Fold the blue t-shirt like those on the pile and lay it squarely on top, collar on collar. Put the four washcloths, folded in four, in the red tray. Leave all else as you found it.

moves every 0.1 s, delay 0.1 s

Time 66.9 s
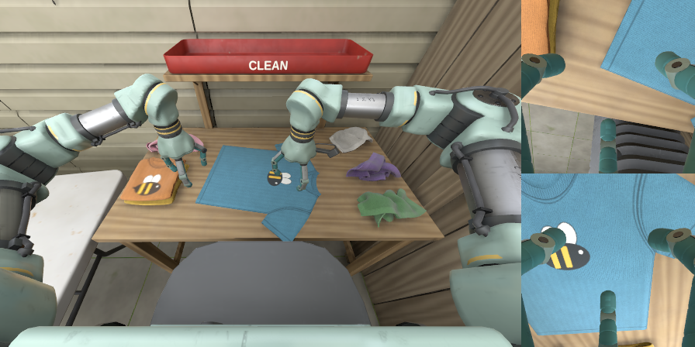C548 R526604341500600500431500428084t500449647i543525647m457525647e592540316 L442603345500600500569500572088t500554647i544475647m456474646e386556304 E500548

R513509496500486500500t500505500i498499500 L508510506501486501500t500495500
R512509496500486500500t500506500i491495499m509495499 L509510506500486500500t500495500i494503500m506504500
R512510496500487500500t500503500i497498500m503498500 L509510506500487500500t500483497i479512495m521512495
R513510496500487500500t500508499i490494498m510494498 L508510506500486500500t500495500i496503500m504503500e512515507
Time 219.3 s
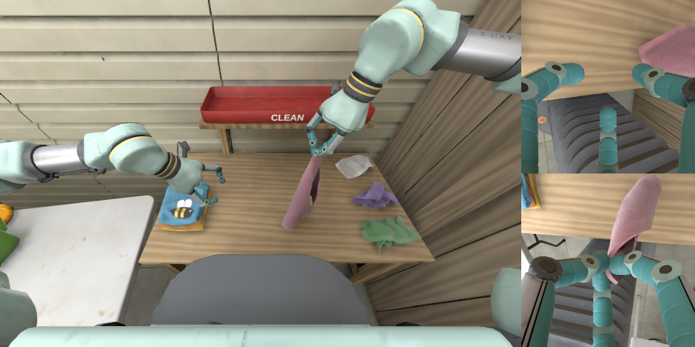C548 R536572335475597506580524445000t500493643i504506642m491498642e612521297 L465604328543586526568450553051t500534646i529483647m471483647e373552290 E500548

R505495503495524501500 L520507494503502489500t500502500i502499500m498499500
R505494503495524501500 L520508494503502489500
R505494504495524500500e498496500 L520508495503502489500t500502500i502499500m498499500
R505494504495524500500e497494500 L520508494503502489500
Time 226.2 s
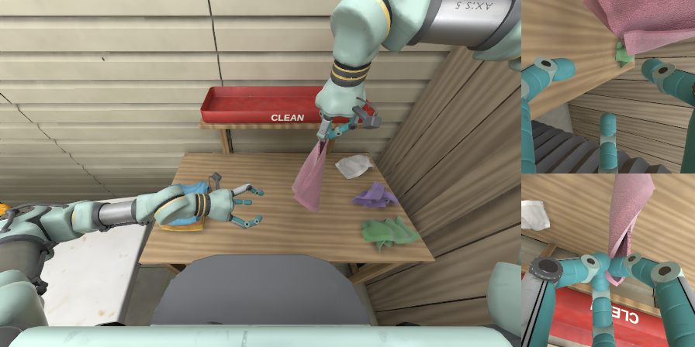C548 R543566341511598518402507519000t500494642i502507641m491496642e600511301 L495617322583547530534415539068t500542646i537479647m464479647e378586286 E500548

hold
hold
hold
hold
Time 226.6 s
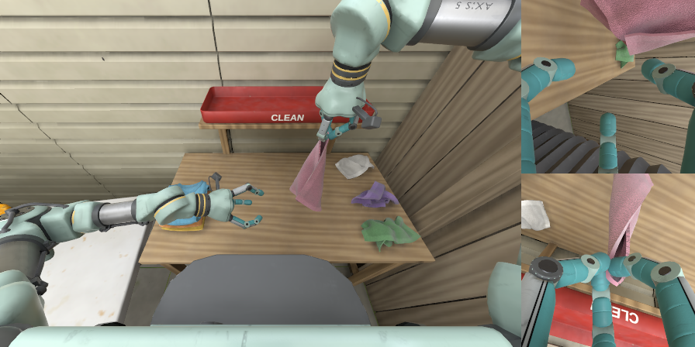C548 R543566341511598518402507519000t500494642i502507641m491496642e600511301 L495617322583547530534415539068t500542646i537479647m464479647e378586286 E500548

hold
hold
hold
hold
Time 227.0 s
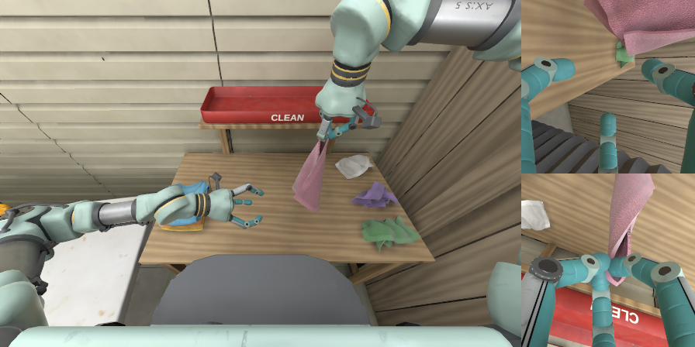C548 R543566341511598518402507519000t500494642i502507641m491496642e600511301 L495617322583547530534415539068t500542646i537479647m464479647e378586286 E500548

hold
hold
hold
hold
hold
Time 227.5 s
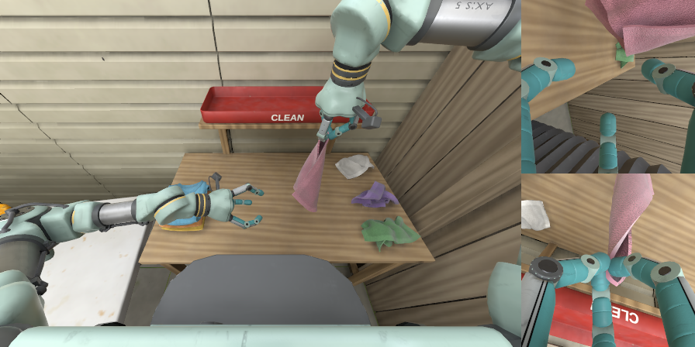C548 R543566341511598518402507519000t500494642i502507641m491496642e600511301 L495617322583547530534415539068t500542646i537479647m464479647e378586286 E500548

hold
hold
hold
hold
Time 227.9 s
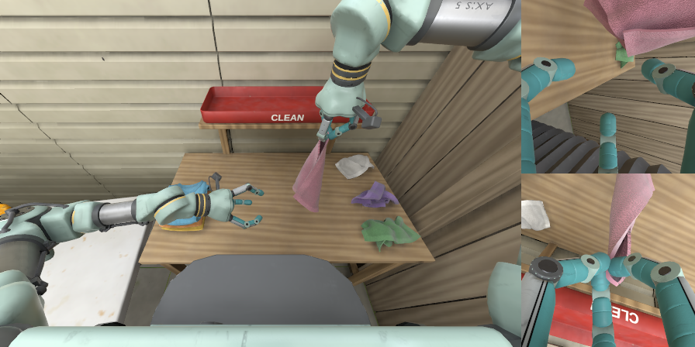C548 R543566341511598518402507519000t500494642i502507641m491496642e600511301 L495617322583547530534415539068t500542646i537479647m464479647e378586286 E500548

hold
hold
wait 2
L502499500498500500500
L504499501495501499500i499501500m501501500
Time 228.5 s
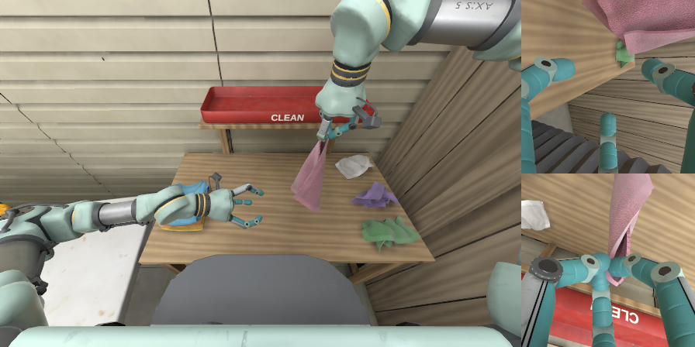C548 R543566341511598518402507519000t500494642i502507641m491496642e600511301 L495617322583547530534415539068t500542646i537479647m464479647e378586286 E500548

L507499504491501499500t500499500i499500500
L509500506487501499500t500497500i498501500m502501500
L512500507484501498500t500495500i493504499m506504499e512484523
L514501508482502498500t500497500i497502500m503501500e513482525
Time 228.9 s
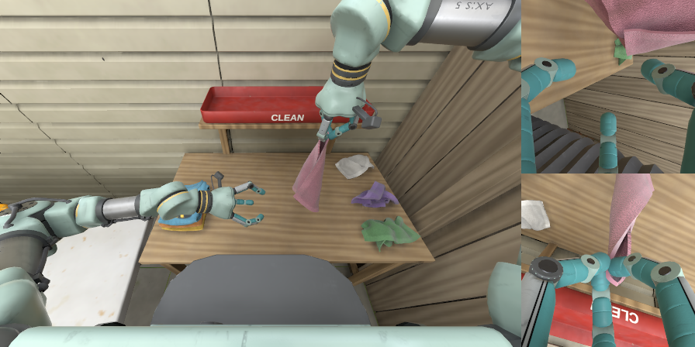C548 R543566341511598518402507519000t500494642i502507641m491496642e600511301 L497617323584548525534418546066t500541646i536479647m464479647e380584289 E500548

L515501509480502498500t500495499i494504498m506504498e516482526
L515501510480502498500t500490498i489507497m512507497e518484525
L515501510479502498500t500499500i498501500m502501500
L515501510479502498500t500496500i495503500m505503500
